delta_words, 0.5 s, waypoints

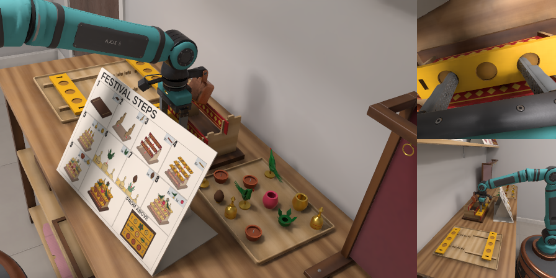R -34 695 1017, 0 100 0, -52 0 85, 97. Base. Camera 1543, 6 59 81, 100 -10 0

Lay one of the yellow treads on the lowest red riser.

R down 12 tipaway 0 close 10 B500500500
